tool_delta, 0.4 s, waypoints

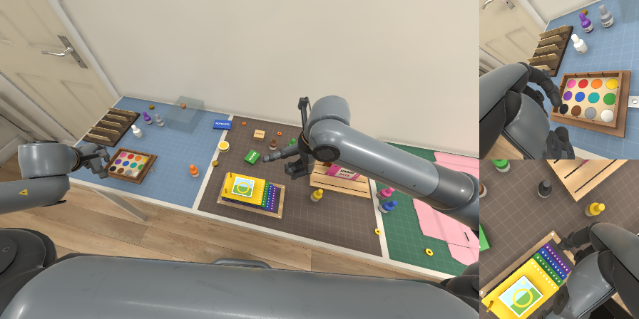R 117 464 284, -70 71 0, 71 70 -1, 71, tips 17 -13 122, 29 105 124, 6 43 75, -13 41 66. L -440 509 312, 1 100 -1, 47 -1 -88, 15, tips 18 -24 107, 26 -68 109, 6 -44 75, -13 -40 66. Base. Head 4 56. Camera 640, 0 83 56, 100 0 0

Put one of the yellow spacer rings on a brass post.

R498560471496459474499t500500500i500500500m500500500r500500500 L500500500500500500501t500500500i500501500m500500500r500500500
